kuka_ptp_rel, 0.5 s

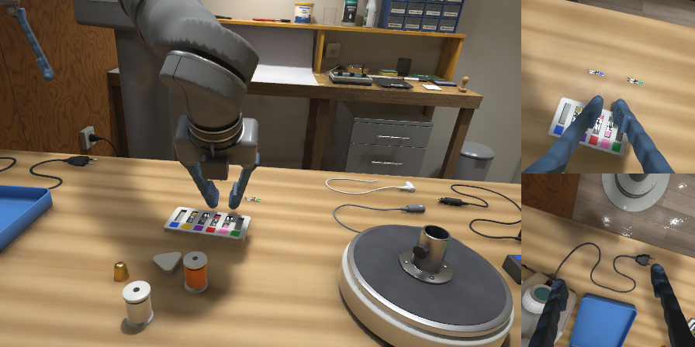R joints 83 -4 -80 81 124 -123 74, 473 135 176, 0 0 -100, -79 62 0, 124. L joints 89 16 123 55 19 105 112, 424 579 39, -44 -22 -87, -45 89 0, 17. Camera 824 841 319, -80 -40 -44, -47 88 5

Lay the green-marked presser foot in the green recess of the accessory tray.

L: PTP_REL {A1 2.19, A2 2.98, A3 -2.07, A4 13.64, A5 10.94, A6 -0.72, A7 10.03}
